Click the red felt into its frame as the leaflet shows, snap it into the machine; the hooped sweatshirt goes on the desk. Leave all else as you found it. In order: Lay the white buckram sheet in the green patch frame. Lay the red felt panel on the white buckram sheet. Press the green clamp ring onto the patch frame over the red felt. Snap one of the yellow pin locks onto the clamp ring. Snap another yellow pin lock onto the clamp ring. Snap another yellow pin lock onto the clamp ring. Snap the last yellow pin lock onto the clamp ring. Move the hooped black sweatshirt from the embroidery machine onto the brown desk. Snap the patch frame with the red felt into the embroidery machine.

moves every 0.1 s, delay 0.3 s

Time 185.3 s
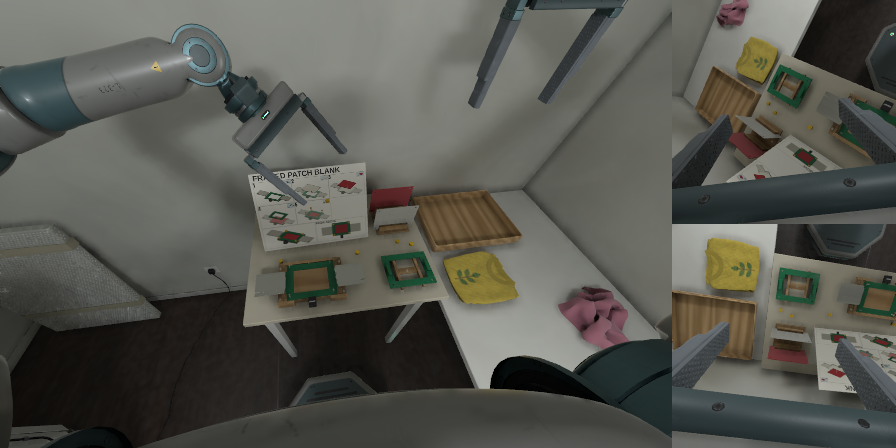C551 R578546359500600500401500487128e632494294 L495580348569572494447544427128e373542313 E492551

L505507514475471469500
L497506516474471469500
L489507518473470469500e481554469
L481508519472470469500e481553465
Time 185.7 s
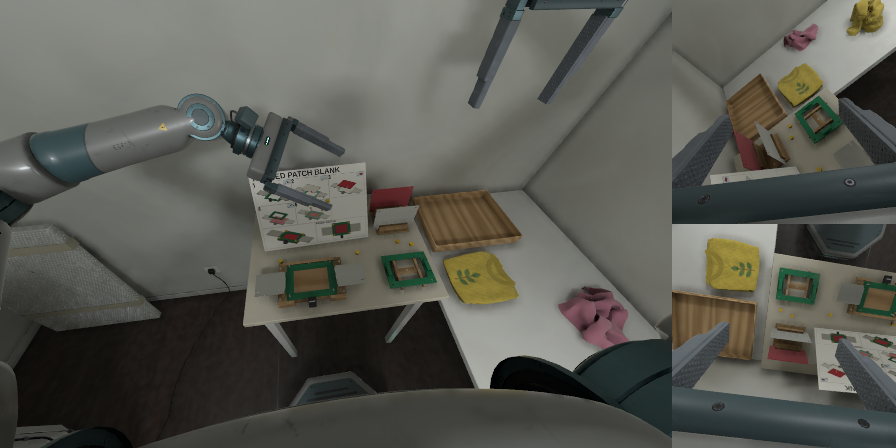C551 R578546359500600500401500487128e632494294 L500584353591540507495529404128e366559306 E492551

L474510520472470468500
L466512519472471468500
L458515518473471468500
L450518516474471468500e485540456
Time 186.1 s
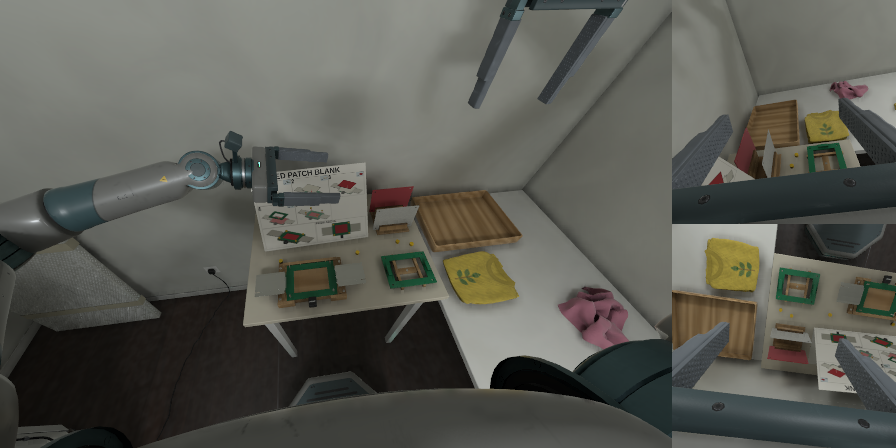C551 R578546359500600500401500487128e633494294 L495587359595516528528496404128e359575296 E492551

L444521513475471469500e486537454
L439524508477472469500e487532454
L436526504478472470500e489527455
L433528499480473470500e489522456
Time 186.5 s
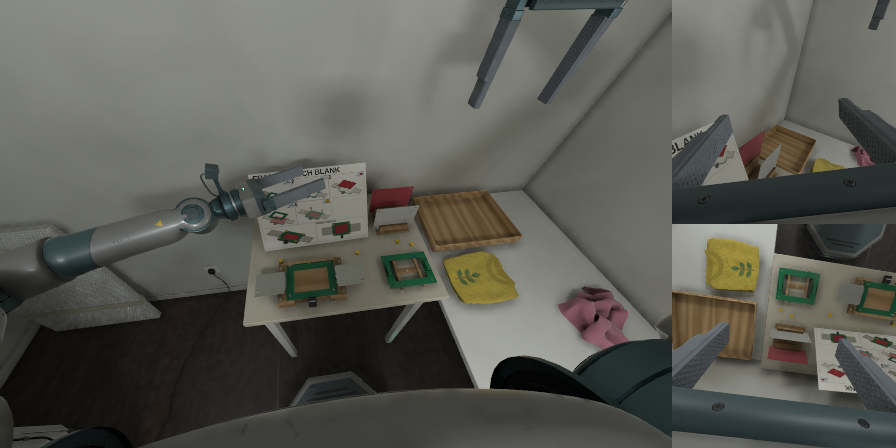C551 R578546359500600500401500487128e633494294 L480593365583496556549454426128e353588281 E492551

L432529494482473472500e490518458
L431530489484474473500e491514459
L431530485486475475500e492510461
L433529481488476477500e492507464
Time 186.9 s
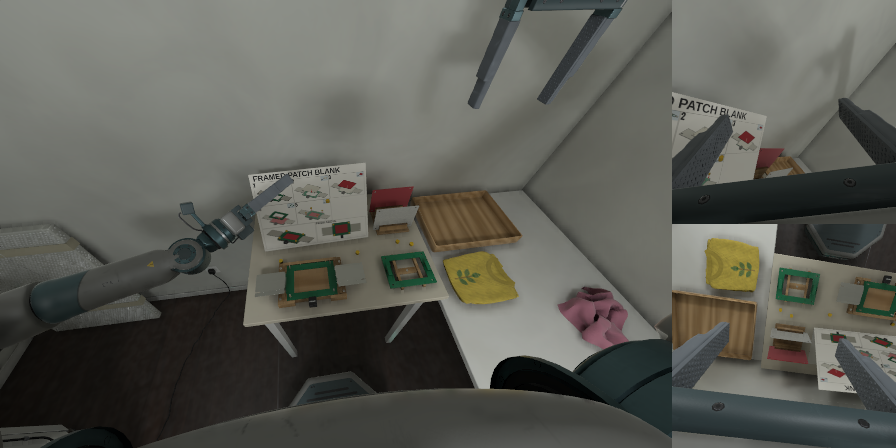C551 R578546359500600500401500487128e633494295 L458603367558490581546422457128e349596266 E492551

L436527478490477479500e493505467
L439525476491478480500e494503469
L443522474493479482500e495502472
L448520473494481484500e496501475
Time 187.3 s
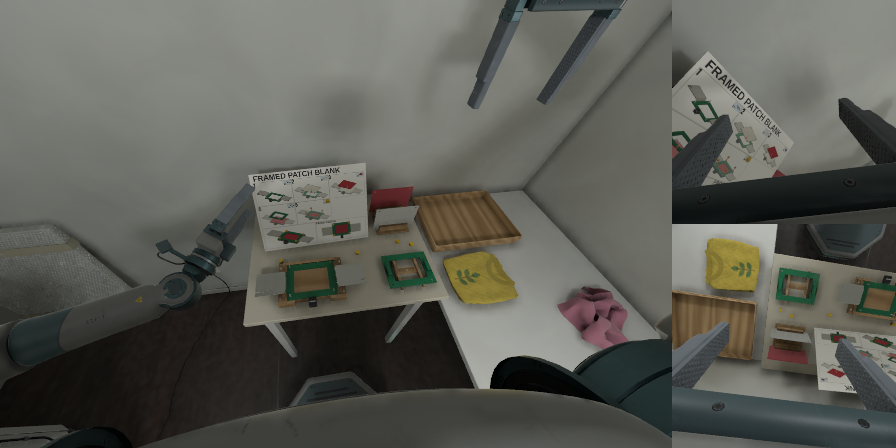C551 R578546359500600500401500487128e633494295 L435613361530491595530406482128e345598253 E492551

L454518473495482486500e496500478
L459515474496484488500e497499481
L464512476497486490500e497498484
L469510478498488492500e498499487
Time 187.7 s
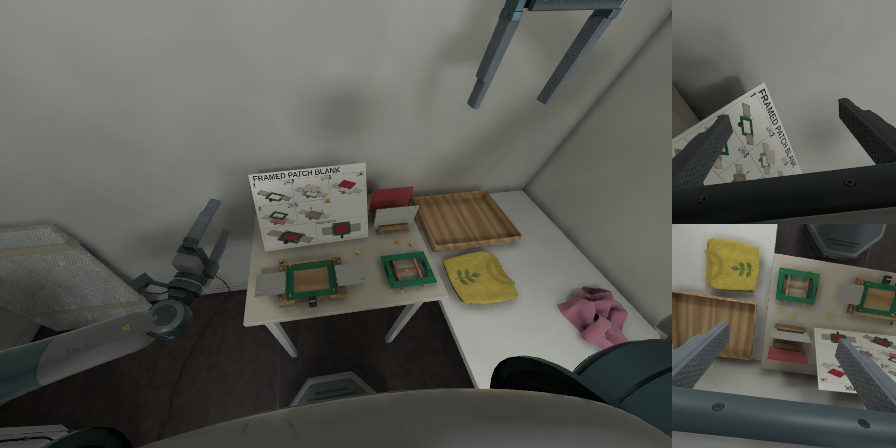C551 R578546359500600500401500487128e633494295 L417620353507496600513401495128e343598243 E492551

L475508481499490494500
L481506485499492495500
L486504488500494497500
hold
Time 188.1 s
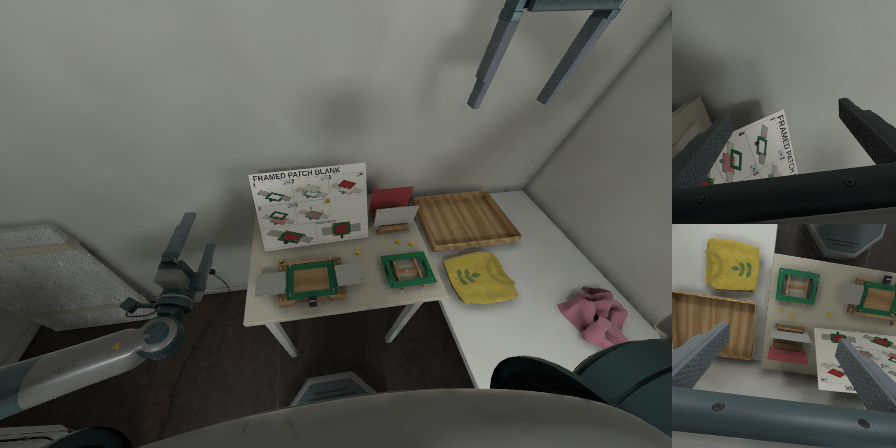C551 R578546359500600500401500487128e632494295 L406624346492499600503400500128e342597238 E492551

L496500496500498499500
hold
hold
hold
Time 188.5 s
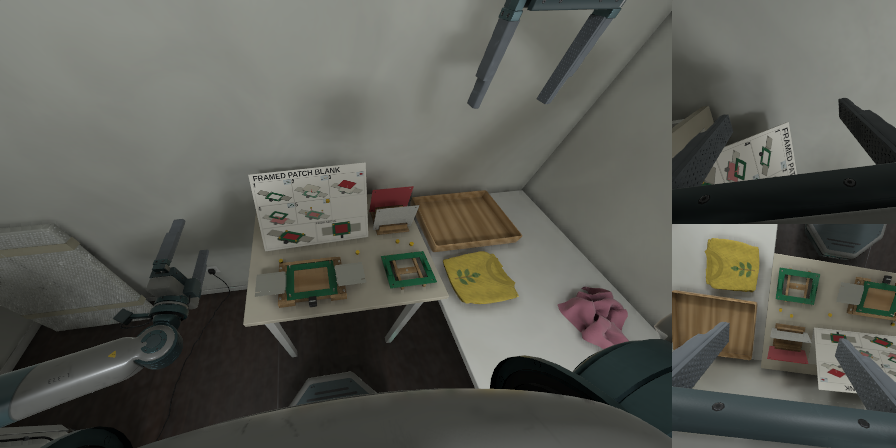C551 R578546359500600500401500487128e632494295 L402626343487500599500400500128e342597236 E492551

hold
hold
L501499498
L501498497
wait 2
L500499499
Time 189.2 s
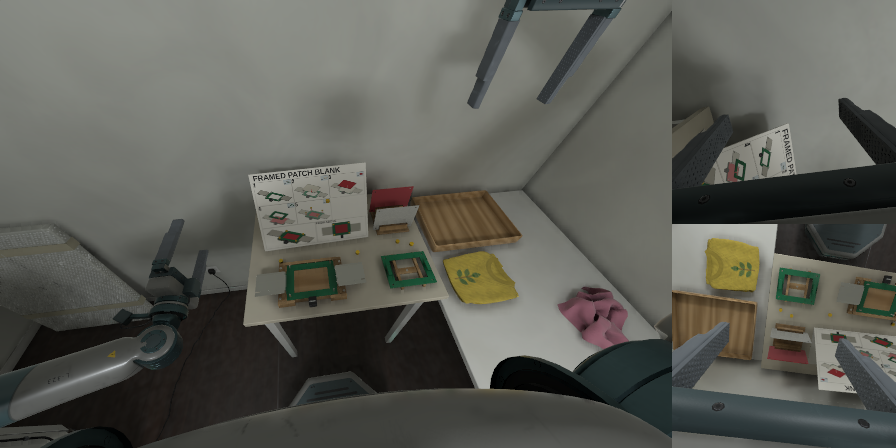C551 R578546359500600500401500487128e632494295 L402625343486500599500400500128e342597236 E492551

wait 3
R499500498
R497501499500501501500
R494503499499502503500
R491506499498503505500
R487509500498504507500
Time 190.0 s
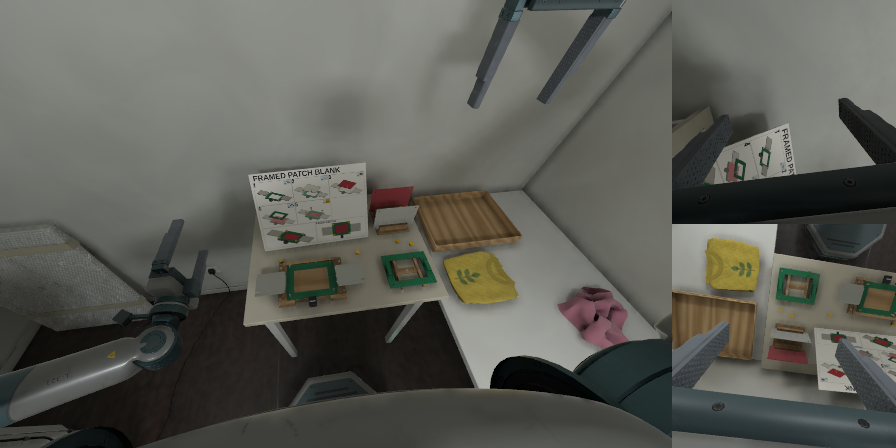C551 R578546359500600500401500488128e632494295 L402625343486500599500400500128e342597236 E492551

R484511500497505508500
R480513500497506509500
R477514500496508511500
R474515500495509513500
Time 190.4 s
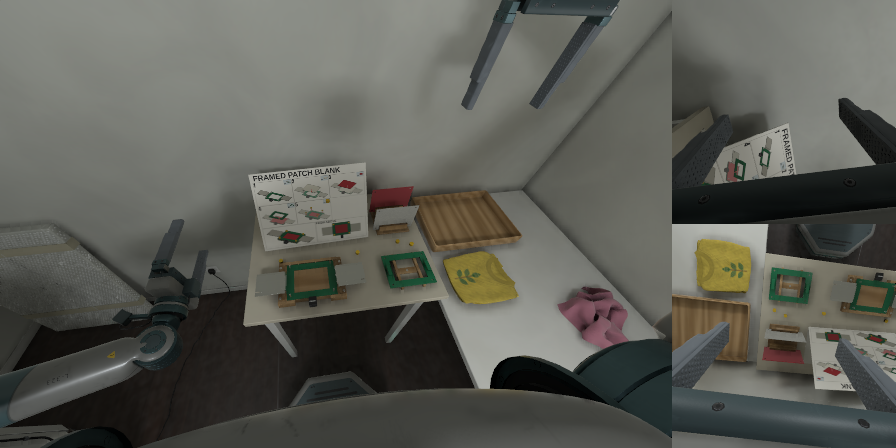C551 R575548360494600498401494491128e633496297 L402625343486500599500400500128e342597236 E492551

R471516500493511514500e504519512
R468516500492512516500e504522513
R466516500491514517500e505524513
R465515501490516518500e505525512
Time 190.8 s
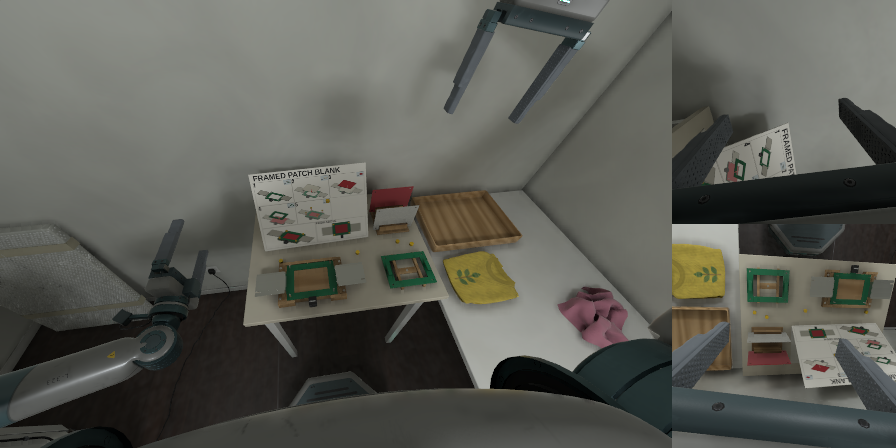C551 R567553360481598494402481501128e634501300 L402625343486500599500400500128e342597236 E492551

R463513501488517519500e505526512
R462511501486519520500e505527511
R463509503484521521500e506529510
R464507505481523521500e507531509
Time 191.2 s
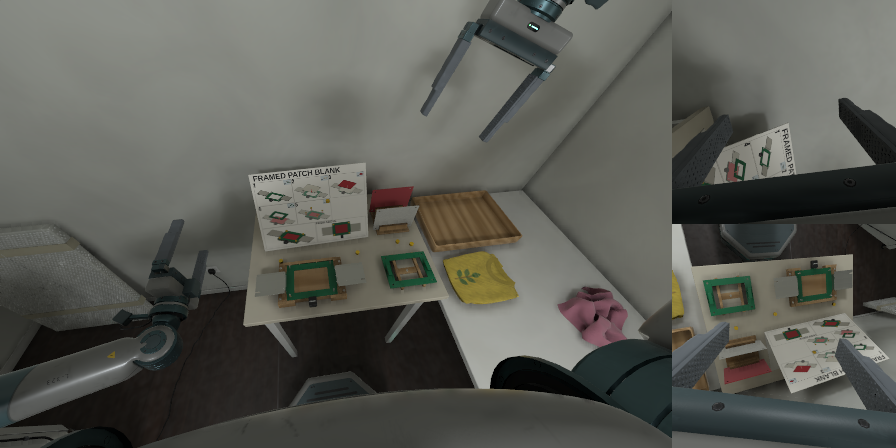C551 R555559361461591489409464520128e636509303 L402625343486500599500400500128e342597236 E492551

R466505507479524521500e507532508
R468503510477526521500e507534507
R471501514475527522500e508536505
R475500518472528522500e508535503
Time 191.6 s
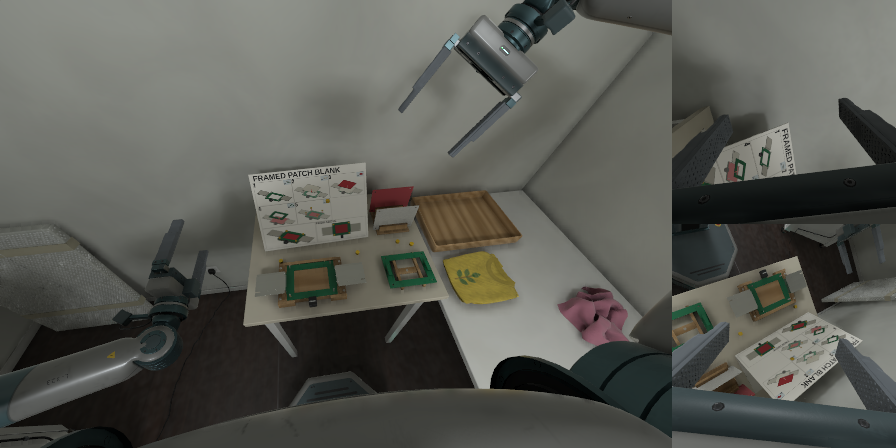C551 R543562362438577485428451549128e638519306 L402625343486500599500400500128e342597236 E492551

R481500522470529522500e509534500
R487500527468530522500e509536499
R494502532466531522500e510537496
R501504536464532522500e510536494
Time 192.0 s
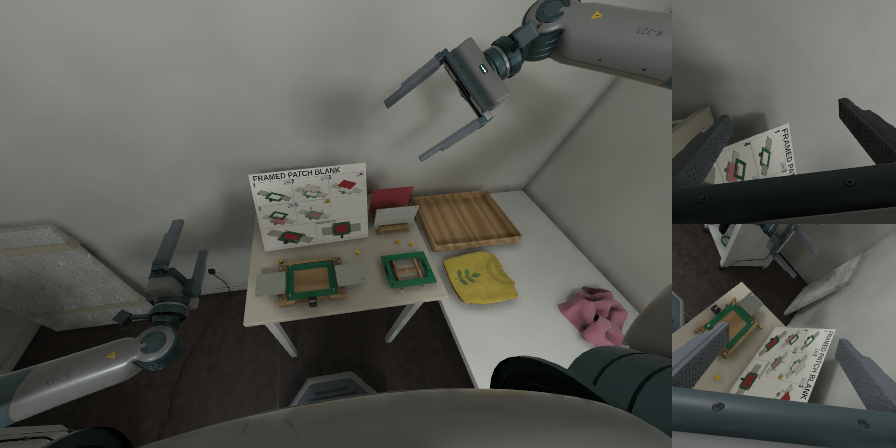C551 R533563368417554488460457581128e641530307 L402625343486500599500400500128e342597236 E492551

R508508539462532522500e510534492
R516513542460533522500e511534489
R524519544459533522500e511533488
R533526545458533522500e510533485
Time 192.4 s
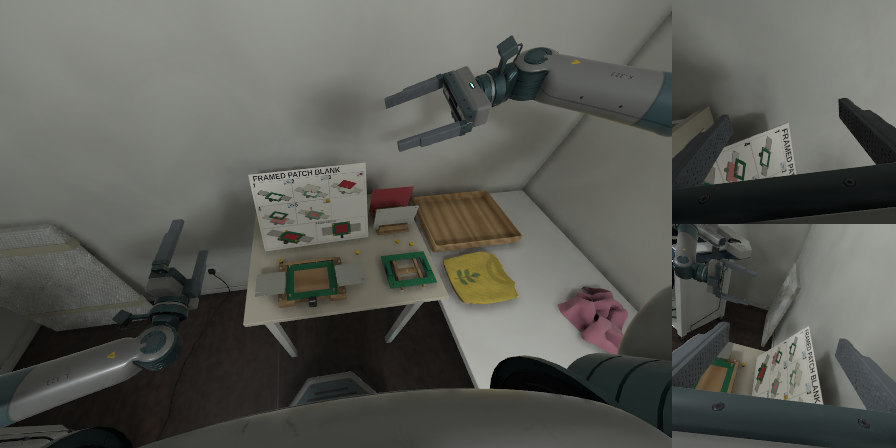C551 R531564379405529504501489599128e644541305 L402625343486500599500400500128e342597236 E492551

R541533545457533523500e511530483
R548538546455535524500e510527483
R549538549453537527500e508524485
R539527550454537529500
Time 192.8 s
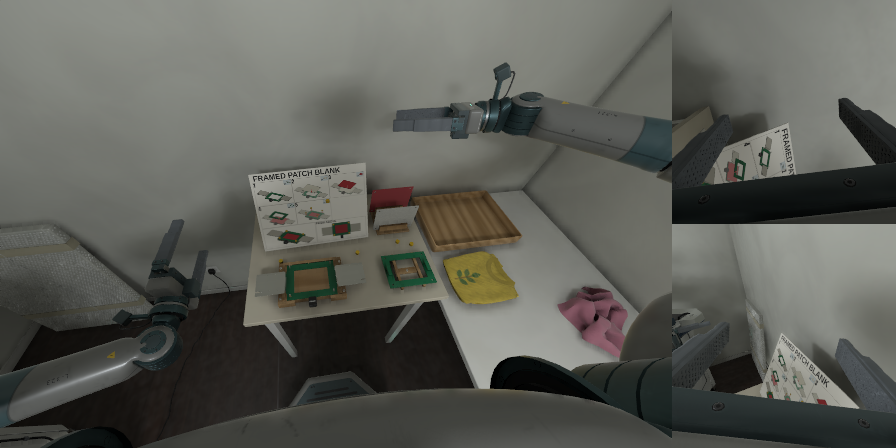C551 R539571394406513531534540585128e648552300 L402625343486500599500400500128e342597236 E492551

R521511549457534529500
R501496545461530528500
R484488538464526526500
R475489529466522522500e479493531
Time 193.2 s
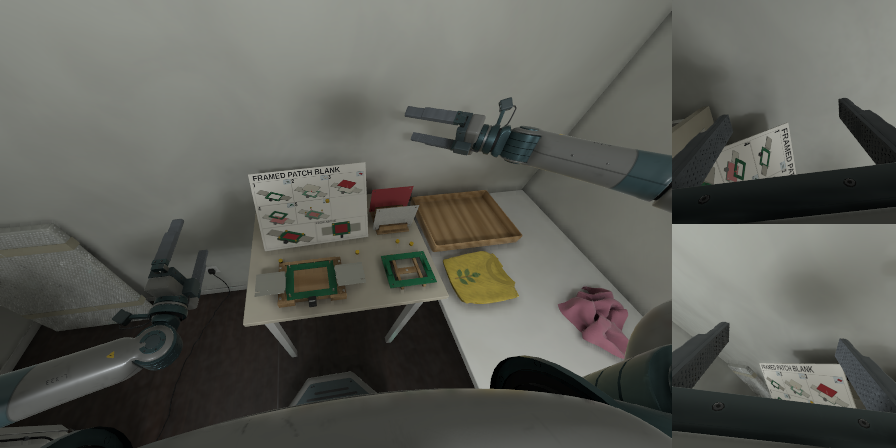C551 R555583413425511565536590526128e649558298 L402625343486500599500400500128e341597236 E492551

R473496520466520518500
R477506513467518513500
R484516507468517508500e478493527
R493526504470517503500e478494526
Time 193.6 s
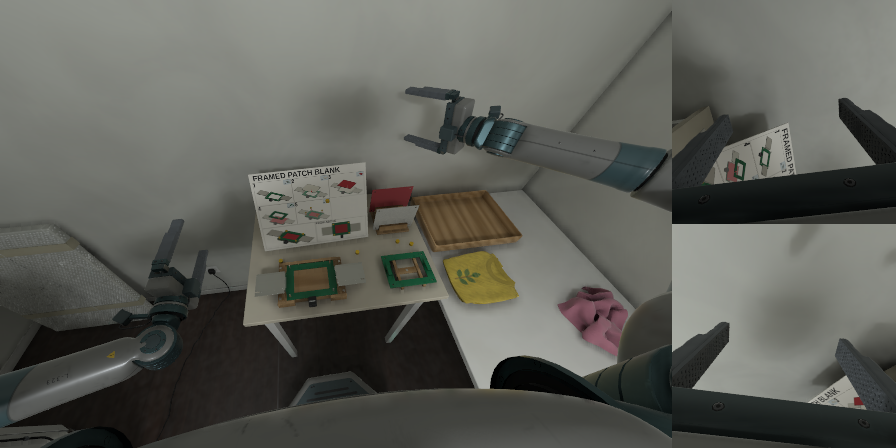C551 R551580424439519577512598485128e643556306 L402625343486500599500400500128e342597236 E492551

R501532501472515498500e479496524
R507537497473514494500e479498522
R510537493474512491500e480499521
R511536487475510490500e480499519
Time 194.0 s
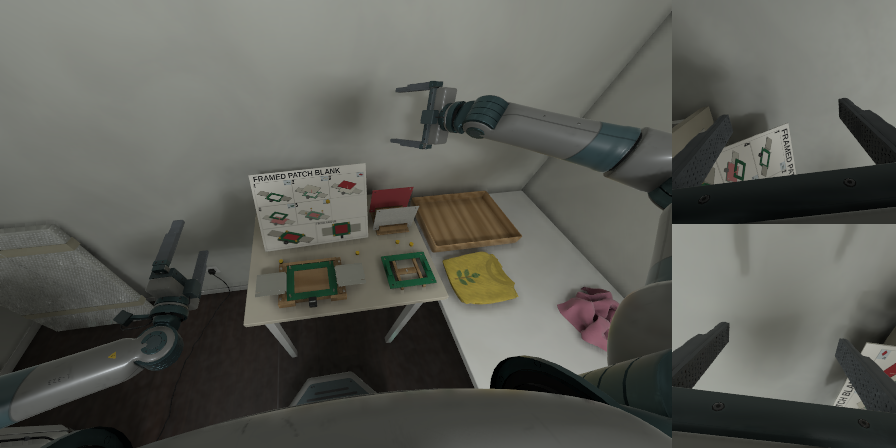C551 R546587427452543577496586450128e637554315 L402626343486500599500400500128e342597236 E492551

R512536482475508490500e480500519
R512530478476506490500e482500516
R511530474477504490500e482502516
R511526473478503490500e484501514
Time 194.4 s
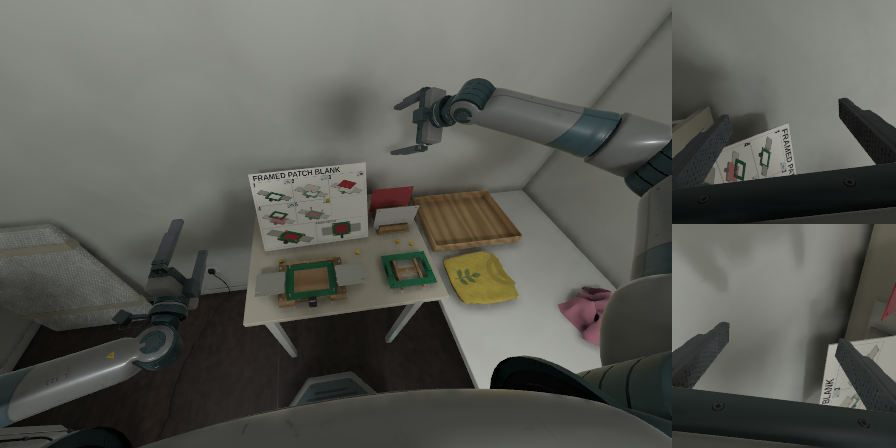C551 R549599425467568565495568427128e631553321 L402625343486500599500400500128e342596236 E492551

R512524473479502490500e483504514
R515522474480501490500e485504512
R518520476481499490500e485506511
R522522477482498490500e487506510
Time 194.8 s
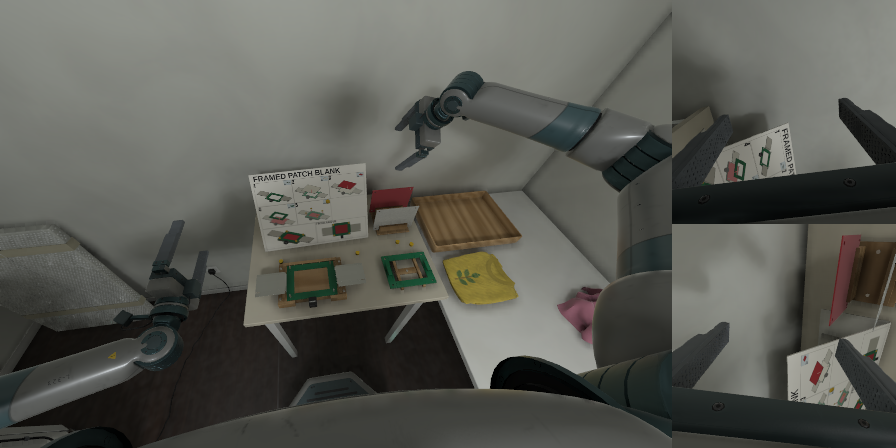C551 R553609417478586546497546411128e626553325 L402625342486500599500400500128e342597236 E492551

R523520480484497491500e489507508
R525520481486497491500e490511507
R525517484487497492500e491510506
R524517485488497493500e492509505
